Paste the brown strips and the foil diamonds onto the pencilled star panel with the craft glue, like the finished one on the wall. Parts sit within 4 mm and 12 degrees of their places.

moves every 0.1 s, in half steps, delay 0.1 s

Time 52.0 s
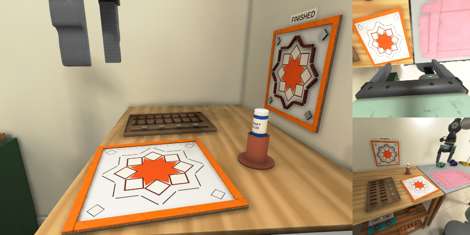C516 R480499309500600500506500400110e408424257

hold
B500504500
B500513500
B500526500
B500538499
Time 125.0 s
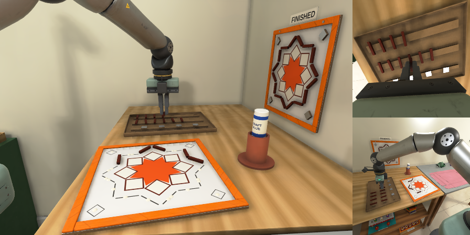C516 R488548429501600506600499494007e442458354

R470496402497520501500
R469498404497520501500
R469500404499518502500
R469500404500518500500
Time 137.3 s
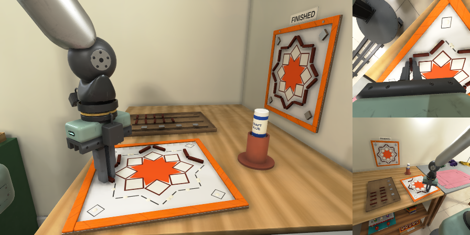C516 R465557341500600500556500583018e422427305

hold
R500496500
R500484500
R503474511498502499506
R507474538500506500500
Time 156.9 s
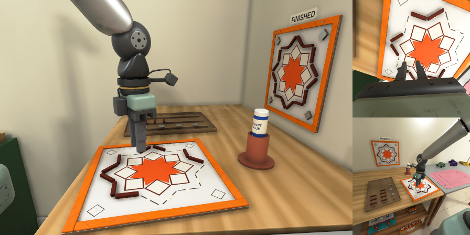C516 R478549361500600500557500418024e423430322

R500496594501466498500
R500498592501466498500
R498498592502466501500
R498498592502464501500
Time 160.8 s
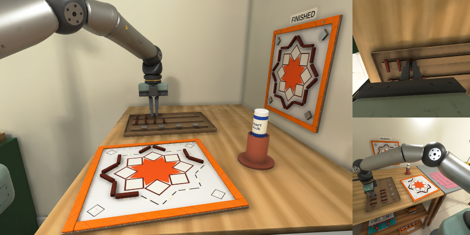C516 R478554447501600500599499513007e440473368

R507476439500490500500
R510480415502486501500
R508486402499482502500
R508490394499480502500
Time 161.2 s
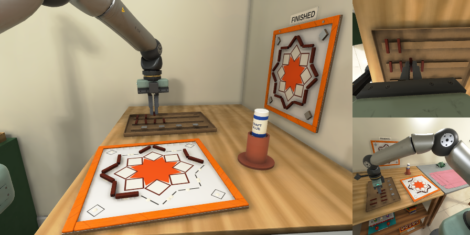C516 R479549432501600500598499522007e441461358

R510492394500480500500
R510494394500478500500
R508496394497478501500
R510498394497480501500
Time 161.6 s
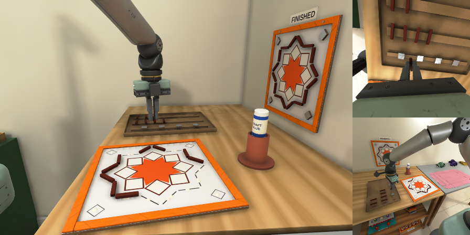C516 R481548409500600500593500538007e441448341

R510498394500480500500
R510498394500478500500
R510500394500478500500
R510502396500478500500
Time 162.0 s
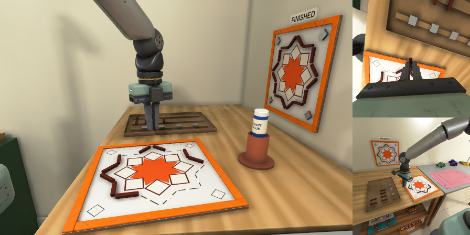C516 R484547385500600500585499553007e439440326

R508502394497478501500
R510502394497478501500
R510504394500478500500
R510506394500480500500
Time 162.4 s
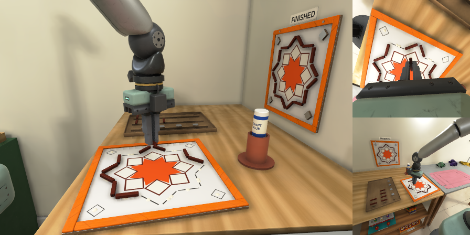C516 R486548362500600500575500566007e435435313

R510506394500480500500
R510508394500478500500
R507512397498478499500
R508514414498482499500
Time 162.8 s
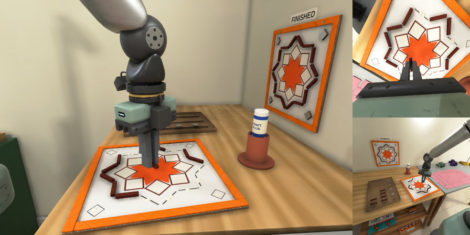C516 R488550338500600501563499578007e431432301

R507514433500488500500
R505514458500492500500
R503510478
R500506492
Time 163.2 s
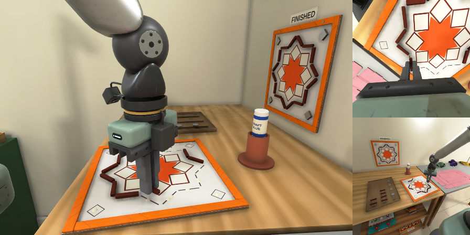C516 R489553325500600500556499583007e430432295

hold
hold
hold
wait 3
R498512499
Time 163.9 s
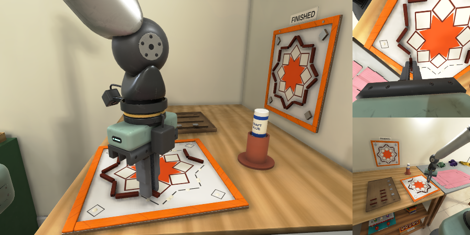C516 R489553325500600500556500583007e431432294

R496524499499500502500
R498522499
R500512500
hold
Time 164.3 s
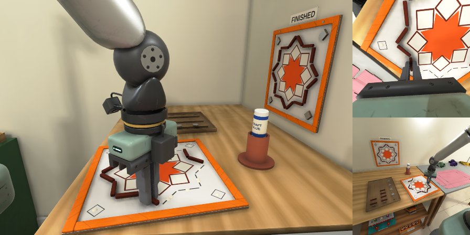C516 R489557325500600500556500583007e433433294

hold
R500500500
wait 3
R500500500500500500511
hold
hold
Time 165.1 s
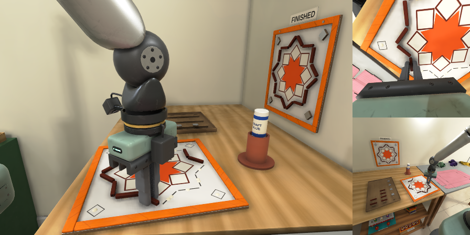C516 R489557325500600500556500583019e433433294

hold
R500496500
R500484500
R498476512500502500506
R494474538500506500500
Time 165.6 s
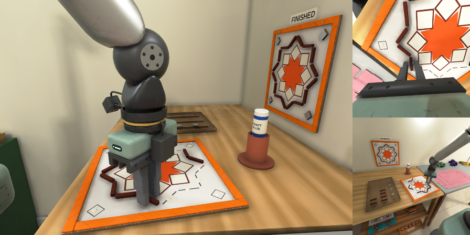C516 R489556325500600500556500583018e432433294

R490478566501510498500
R484482589500516500500
R485486602500520500500
R486490605500520500500
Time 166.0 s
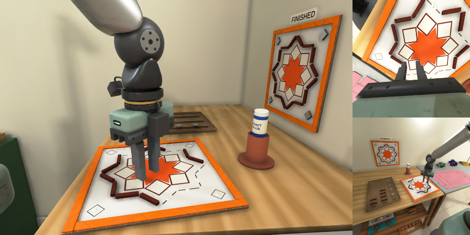C516 R486551338500600500563500578024e431431300

R482490603500520500500
R482492603500520500500
R483494606500520500500
R483496606502520501500
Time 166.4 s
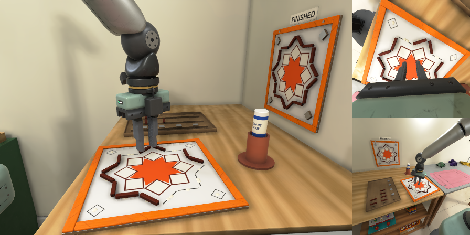C516 R483548361500600499574500567024e433433311

R484498604502520501500
R484498604500520500500
R483498606500522500500
R483498606500522500500
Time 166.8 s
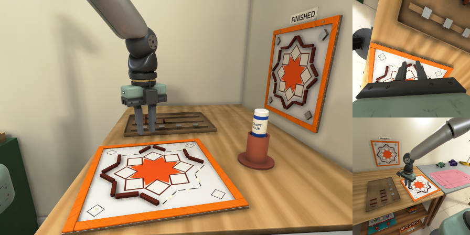C516 R479548385500600499584500555024e436438324

R484500604503520499500
R482502603503520499500
R482502603500520500500
R484504604500520500500
